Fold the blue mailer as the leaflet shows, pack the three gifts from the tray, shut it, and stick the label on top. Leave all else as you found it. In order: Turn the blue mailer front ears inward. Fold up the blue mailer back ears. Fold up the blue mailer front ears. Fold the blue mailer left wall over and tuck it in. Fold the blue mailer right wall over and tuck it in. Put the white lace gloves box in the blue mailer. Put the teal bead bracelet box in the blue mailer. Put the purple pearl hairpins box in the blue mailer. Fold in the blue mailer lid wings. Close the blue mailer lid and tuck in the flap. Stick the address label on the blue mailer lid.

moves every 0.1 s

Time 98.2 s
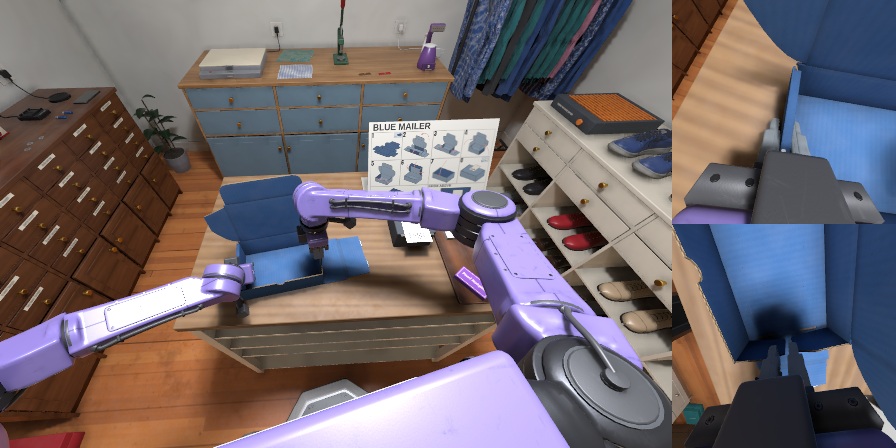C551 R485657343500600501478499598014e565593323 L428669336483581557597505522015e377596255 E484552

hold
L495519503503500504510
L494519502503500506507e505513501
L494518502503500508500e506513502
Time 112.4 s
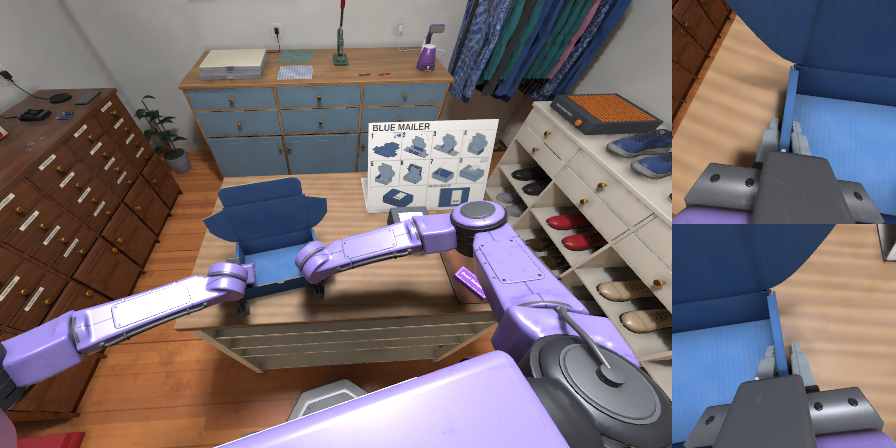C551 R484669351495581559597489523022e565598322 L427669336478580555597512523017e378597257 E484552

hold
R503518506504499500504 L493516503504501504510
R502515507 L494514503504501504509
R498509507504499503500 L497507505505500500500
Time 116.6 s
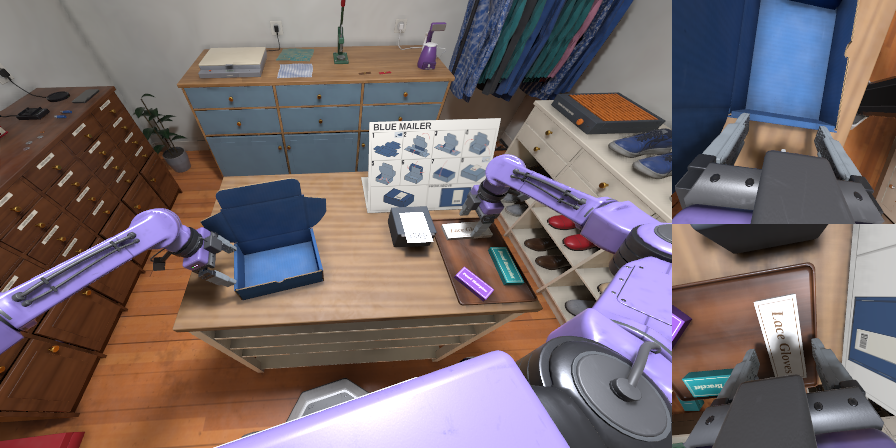C551 R606661372500600500491500600076e615581293 L427655331537592510523501403093e373585251 E484552

R499499499
hold
R500499500
hold
hold
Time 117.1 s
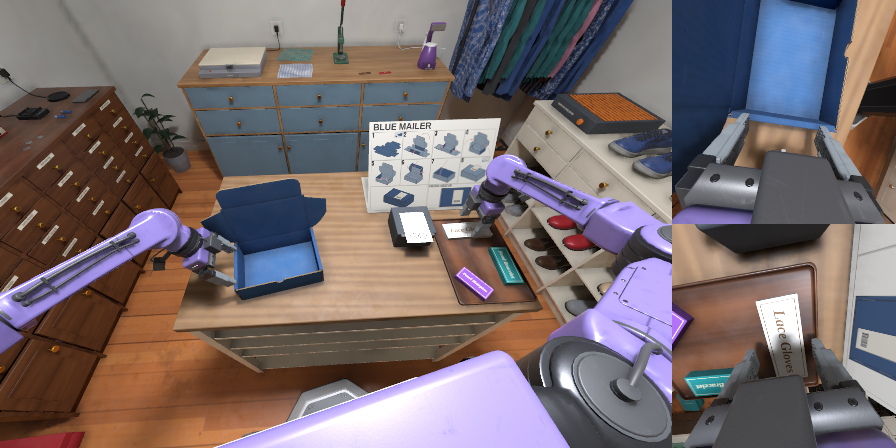C551 R606661371500600500491500600076e616580293 L427655331537592510523501403093e373585251 E484552

hold
R501510503
R502518504
R502522503e495509506
R501519502500500500478
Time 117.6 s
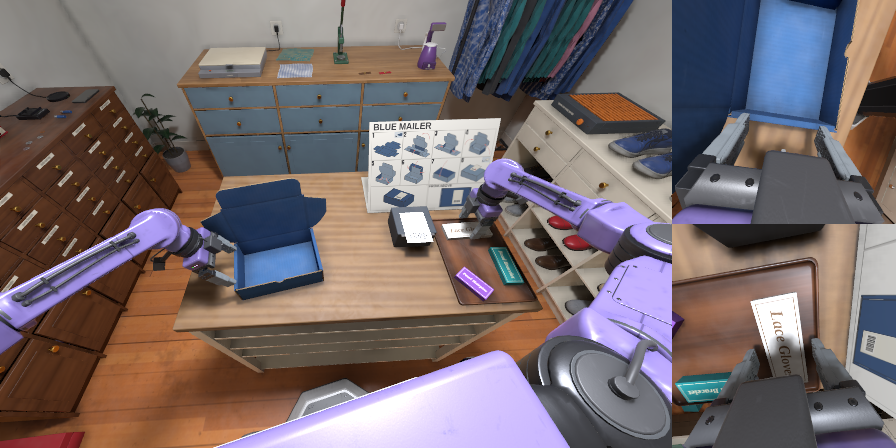C551 R606665372500600500491500600076e615582294 L427655331537592510523501403093e373585251 E484552

R499513501
R499507501
R499504501
hold
R499504501500500500495
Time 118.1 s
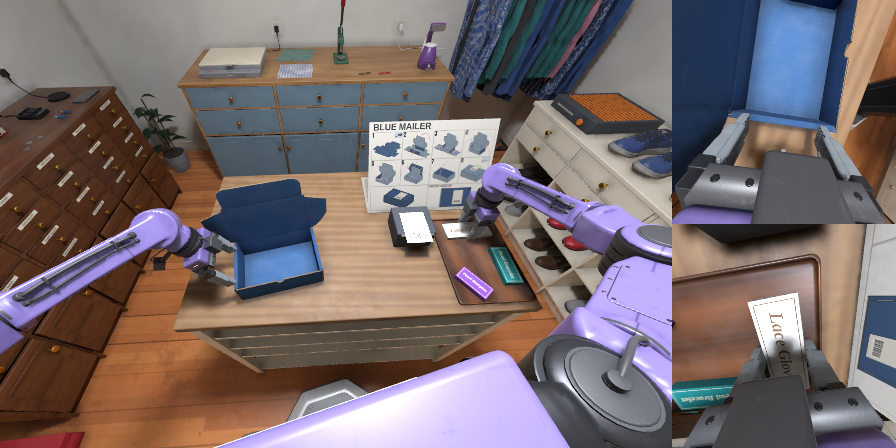C551 R607668373500600500491500600056e614583295 L427655331537592510523501403093e373586251 E484552

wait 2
R499502501
R499491501
R499477501
R500462501
R499457500
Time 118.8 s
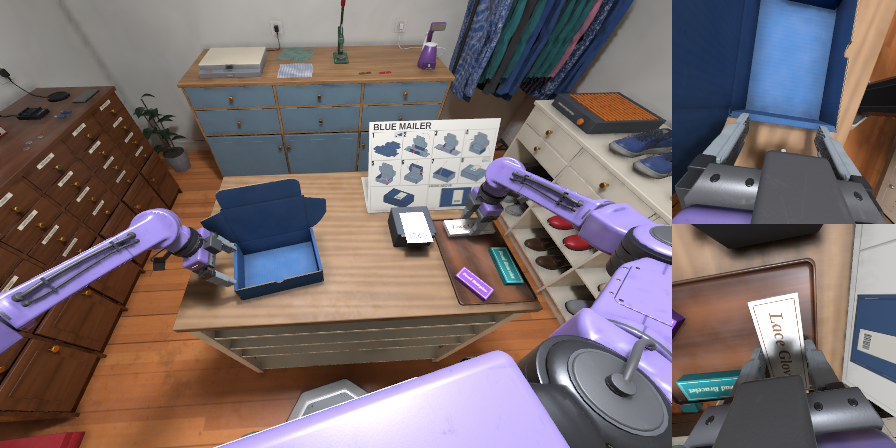C551 R606661372500600500491500600056e615581293 L427655331537592510523501403093e373585251 E484552

R499469500
R499485501
R500497502
hold
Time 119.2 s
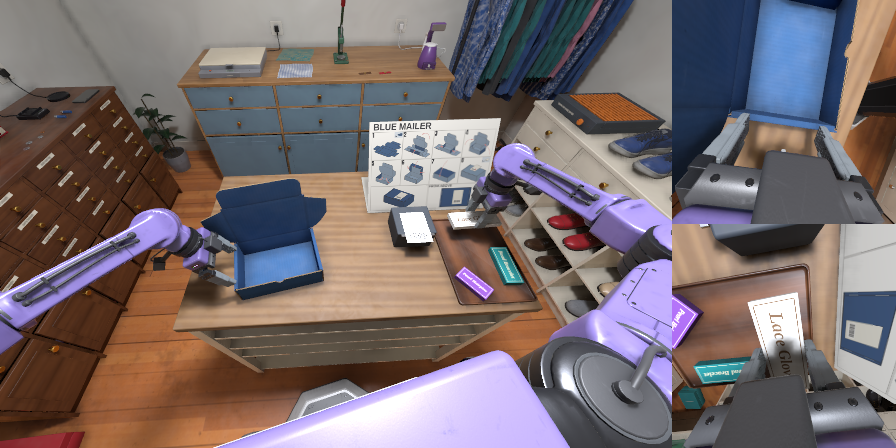C551 R607653372500600500491500600056e617579291 L427655331537592510523501403093e373585251 E484552

hold
R495488500
R490476499
R475472496500499500500
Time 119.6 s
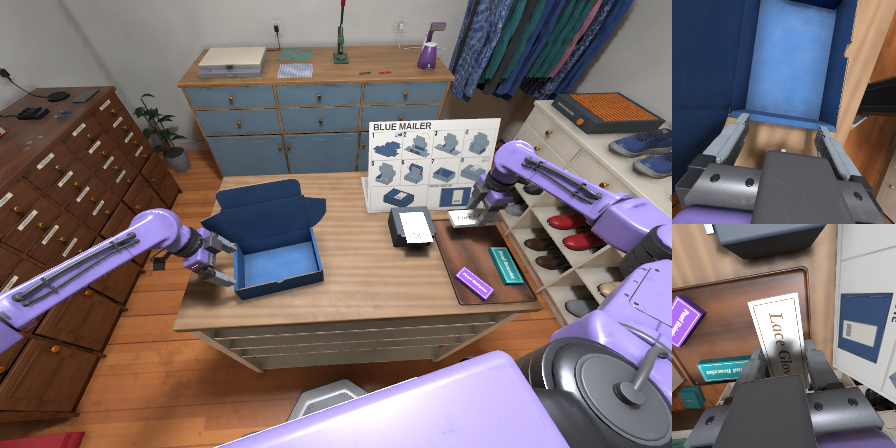C551 R605650372500600500491500600056e617579291 L427655331537592510523501403093e373585251 E484552

R460479492499498500500
R444489488499497500500
R434496486499497500500
R428500484500496500500e493502509
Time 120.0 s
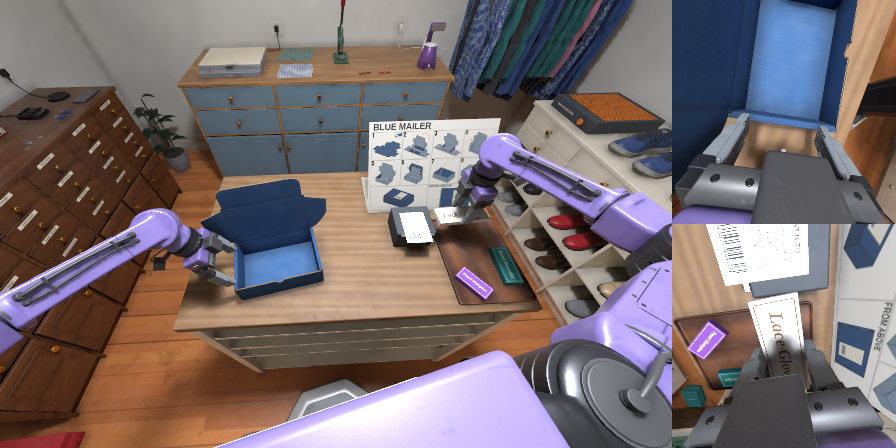C551 R588644368500600500488500599056e617577291 L427655331537592510523501403093e373586251 E484552

R425501484500496500500e490503513
R425501484500496500500e487502519
R425500484499497500500e482501523
R426500484499497501500
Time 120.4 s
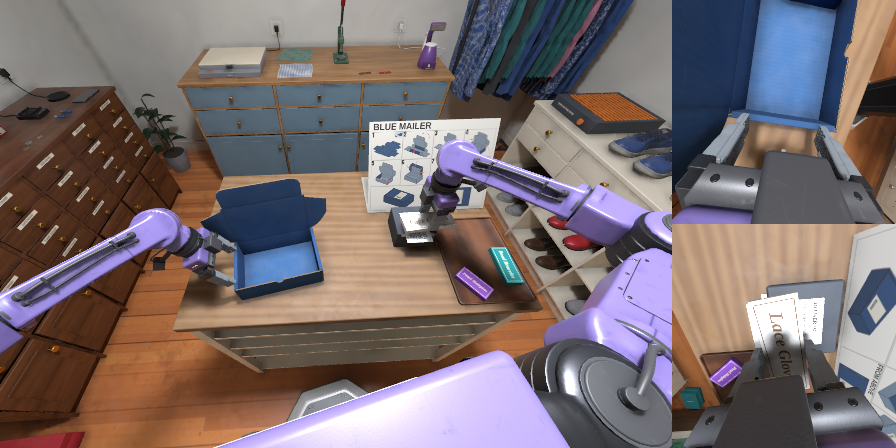C551 R562644362501600500484500599056e613578297 L427655331537592510523501403093e373585251 E484552

R426501484499496501500
R426501484500496501500
R426501484500496500500e465502531
R426500484500496500500
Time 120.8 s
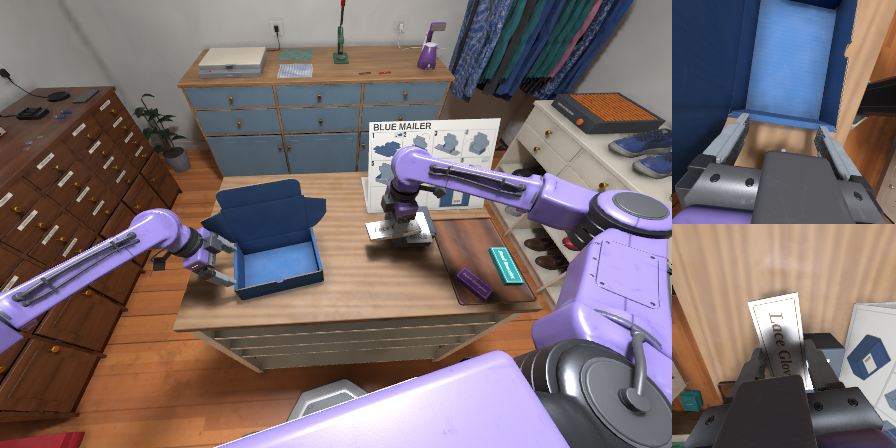C551 R536644356500600500479500598056e603578307 L427655331537592510523501403093e373586251 E484552

R426500484500496500500
R427500485
R427500485500498501500e448501526
R426500486e445501523
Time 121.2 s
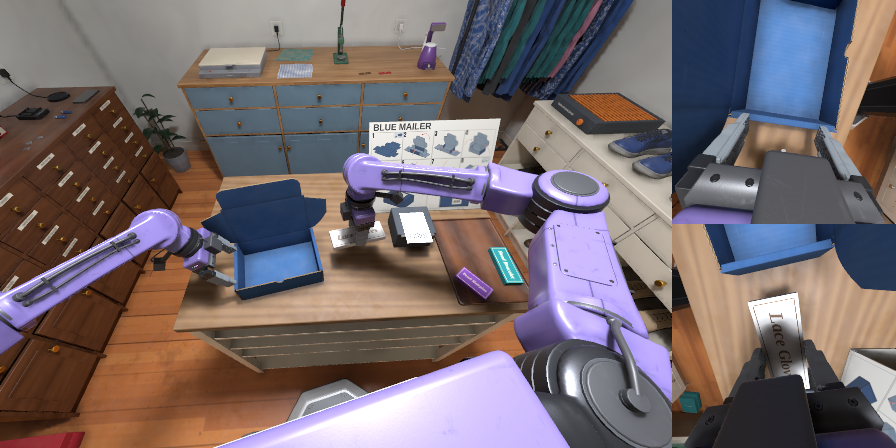C551 R509644350501600500476500597056e586577318 L427655331537592510523501403093e373586251 E484552

R426501485e439502520
R426501486e438499515
R426500487e435502510
R426500488e432502505
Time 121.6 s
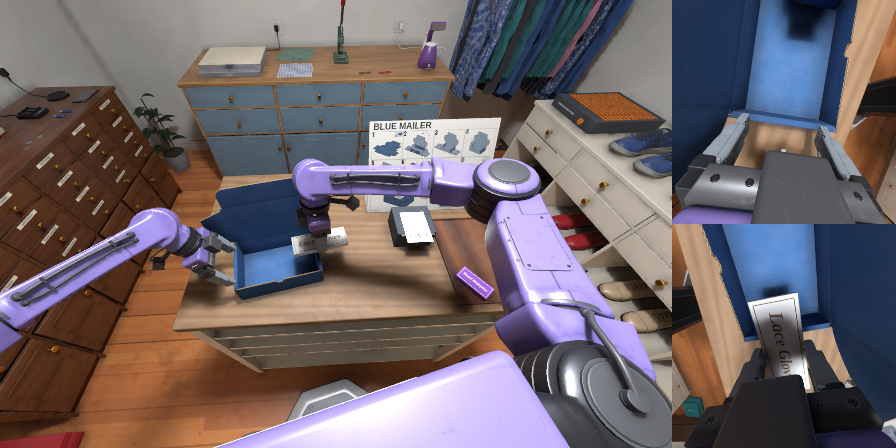C551 R483644344500600500475500597056e563577324 L427655331537592510523501403093e373585251 E484552

R428501488e434503499
R437506489e441506495 Le501504501
R450513492e451510493
R468529496e466518493
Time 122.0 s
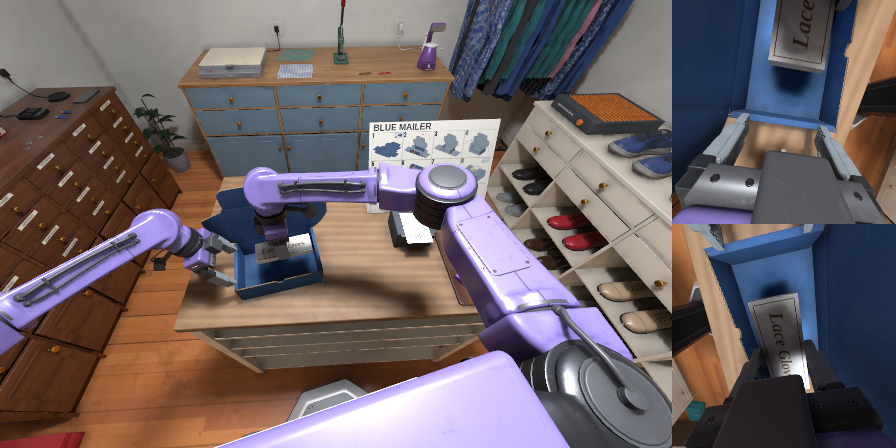C551 R460645340500600500475501597056e541579323 L427655331537592510523501403093e373586251 E484552

R483543499e481525493
R494552501
R499554502
R500544502
